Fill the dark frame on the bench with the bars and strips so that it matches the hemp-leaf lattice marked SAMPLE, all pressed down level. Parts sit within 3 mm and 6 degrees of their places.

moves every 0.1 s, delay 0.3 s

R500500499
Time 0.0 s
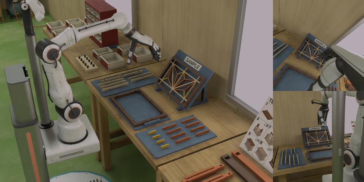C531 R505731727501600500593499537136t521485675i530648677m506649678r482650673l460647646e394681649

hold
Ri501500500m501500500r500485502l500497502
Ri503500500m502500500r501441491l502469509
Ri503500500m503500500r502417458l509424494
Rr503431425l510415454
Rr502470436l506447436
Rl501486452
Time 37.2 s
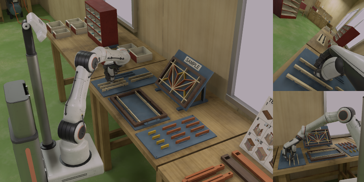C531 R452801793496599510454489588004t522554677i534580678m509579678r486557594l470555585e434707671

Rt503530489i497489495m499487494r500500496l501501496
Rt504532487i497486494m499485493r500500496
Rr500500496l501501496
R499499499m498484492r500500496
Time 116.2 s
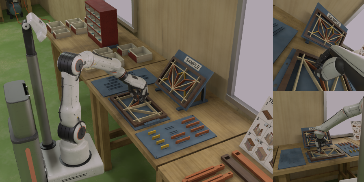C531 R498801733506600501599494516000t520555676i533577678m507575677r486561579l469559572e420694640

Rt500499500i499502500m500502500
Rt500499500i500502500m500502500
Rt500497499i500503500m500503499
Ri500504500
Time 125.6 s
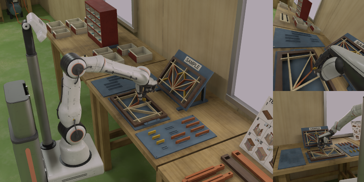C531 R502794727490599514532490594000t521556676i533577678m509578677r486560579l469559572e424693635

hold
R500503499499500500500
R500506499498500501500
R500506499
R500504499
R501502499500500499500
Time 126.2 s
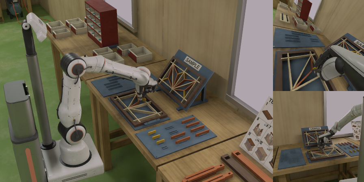C531 R503795727490599514532490594000t521556676i533577678m509578677r486560579l469559572e424693635

R502500498
R501499498499500498500
R501500499499500497500
R499501500498500494500
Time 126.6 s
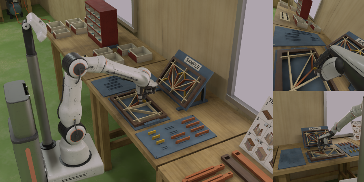C531 R503797727490599513532491594000t521556676i533577678m509578677r486560579l469559572e426694636

R498501500498500492500
R497502500498500492500
R498502499498500494500
R499501499
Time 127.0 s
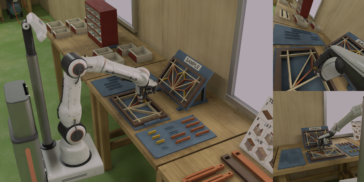C531 R503798727494599511532491594000t521556676i533577678m509578677r486560579l469559572e424693635

R500500499500500499500
hold
hold
Rt501514495i499492497m500493497
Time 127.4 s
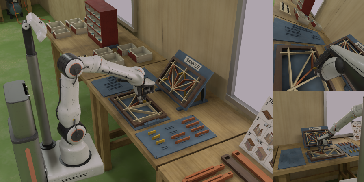C531 R503798727503600508531491595000t521556676i533577678m509578677r486560579l469559572e421693633

Rt501500500i500499500m500499500
Rt500499500i500501500m500501500
R500499499t500499500i499502500m500502500
Rt500499499i499502499m500502499
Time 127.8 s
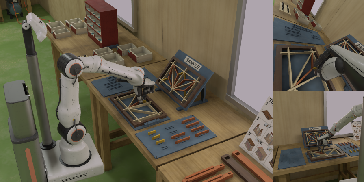C531 R503799727503600508531491595001t521556676i534577678m509578677r486560579l469559572e421693633

Rt500498500i500503500m500503500
Rt500497500i500503500
Ri500503500m500501500r500499502l500499502
hold
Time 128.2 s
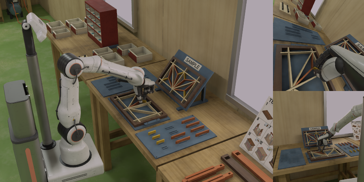C531 R503799727503600508531491594005t522554676i533579678m509581677r486560579l469559572e421693633

R500498499r500499502l500499502
R500494499r500499503l501500502
R500487499r500499506l501498504
R500485498498500501500m500501501r500499505l501497505
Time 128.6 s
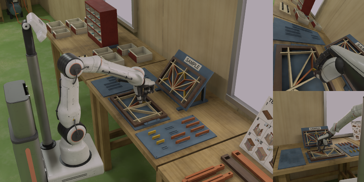C531 R503798727503600508532491594010t521551676i533583678m509582677r486559581l469558574e421693633

R500489495494499502500t500499500l501498505
R501495493491499503500r500500503l501498504
R501500493491499503500l501500502
R501505495494499502500r499500503l501500503
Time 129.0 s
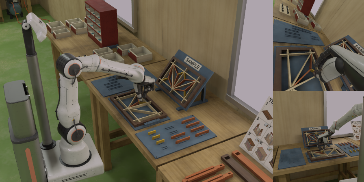C531 R503794726502600506531493595011t522551676i533583678m509583678r486558587l469555579e420693632

R500508497r499500503
R499509499r500500503l500500502
R499507499r500500503
R500504499
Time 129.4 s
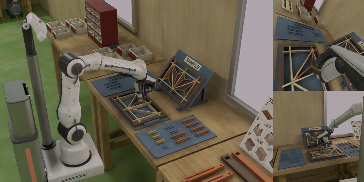C531 R503794723499600496530504595012t521550676i533583678m509583678r486558590l470555582e422693634

R500501499
R500501499
Ri501500500
hold
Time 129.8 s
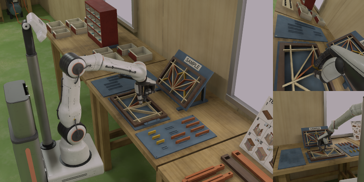C531 R503798723499600496530505595012t521550676i533583678m509583678r486557594l470555584e423693635

hold
R501494497500502500500
R505487494500505500500
R516485487501512499500
R526488478501520499500
R534491470501527499500
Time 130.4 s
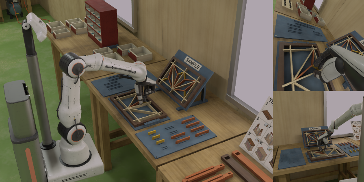C531 R503797723499600496531504595011t522550676i534583678m509583678r486557594l470555584e423693635

R538494467501530499500
R538496467501530498500
R536497469501528497500
R533497472500526497500
